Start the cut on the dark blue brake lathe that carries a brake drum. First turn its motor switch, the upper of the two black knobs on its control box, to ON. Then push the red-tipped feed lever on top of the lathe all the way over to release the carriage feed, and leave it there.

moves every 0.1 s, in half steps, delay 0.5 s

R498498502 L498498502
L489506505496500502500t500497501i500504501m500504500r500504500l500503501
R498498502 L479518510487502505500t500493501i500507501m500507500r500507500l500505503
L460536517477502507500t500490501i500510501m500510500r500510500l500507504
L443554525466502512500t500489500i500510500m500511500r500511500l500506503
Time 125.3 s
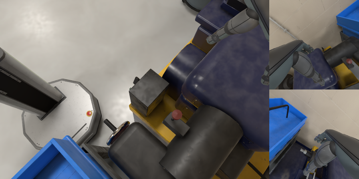C570 R382588112500600500574500433114t518487647i525624648m505625649r485625645l467623622e303589153 L549588295500600500426500567114t518513647i525376648m505376649r485375645l467377622e501590370

L426568531460500517500t500490500i500510500m500511500r500511500l501506503
L413576534455500523500t500490500i500510500m500511500r500511500l500506502
L407580533455498525500t500489500i500510500m500511500r500511500l500506502
L404582531454498527500t500489500i500510500m500511500r500511500l500508502
L402584531456496529500t500490500i500510500m500511500r500511500l500509501
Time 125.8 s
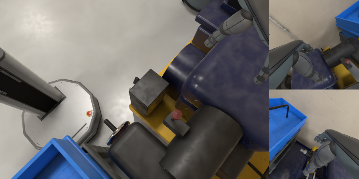C570 R382588112500600500574500433114t518487647i525624648m505625649r485625645l467623622e303589153 L546591295498600494427503568101t518504648i525385650m505384649r485383645l466383626e498592380

L400586530456496531500t500490500i500510500m500511500r500511500l500511500
L399588534456494531500t500491500i500510500m500511500r500511500l500511500
L401590539454492531500t500491500i500511500m500511500r500511500l500510500
L402590545454488531500t500491500i500507500m500505500r500505500l500510500
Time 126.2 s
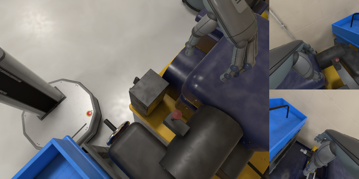C570 R382587112500600500574500433114t518487647i525624648m505625649r485625645l467623622e303589153 L535601299490596475426509567079t518493648i525397650m505396649r485396645l467391629e491593399

L406590549454484531500t500491500i500507500m500505500r500505500l500505500
L411588554456480531500t500497499i500505499r500503500l500505500
L416586559458476529500t501487497i500511498m500507499l500503500
L424582563460474529500t500499500i500501500m500502500l500503500
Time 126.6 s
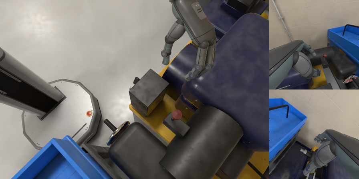C570 R382588112500600500574500433114t518487647i525624648m505625649r485625645l467623622e303590153 L518615302476584452423513562050t518479648i525411650m505412649r485411645l467406630e475592424

L429578568462470528500t500493499i500503499m500501499
L437576571465466526500t499504501i500495500m500498500
L443574572469462524500i500497500
L447574572471460523500m500499501
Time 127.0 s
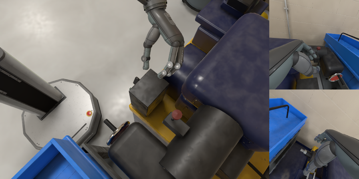C570 R382587112500600500574500433114t518487647i525624648m505625649r485625645l467623622e303590153 L506627307469568434417514554035t518471648i525419650m505418649r485417645l467413630e463594434

L449574570473458521500
L452574569473456521500
L454572567476456519500
L456572565478454519500
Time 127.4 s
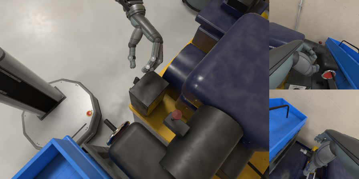C570 R382587112500600500574500433114t518487647i525624648m505625649r485625645l467623622e303590153 L495638316471549417408511538026t518465647i525423648m505420648r485419645l467416630e444603444

L458572562478454519500
L459574558479454522500
L462574552479454522500
L462574546480454520500
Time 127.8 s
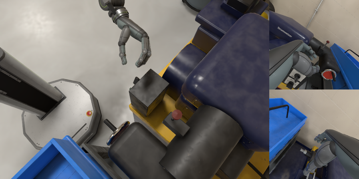C570 R382587112500600500574500433114t518487647i525624648m505625649r485625645l467623622e304590153 L488650327488531406401503513031t518469648i525420649m505419649r485419645l467416630e416618448

L463574540480452520500
L466574532480452520500
L469576526478452519500
L472576519478454519500
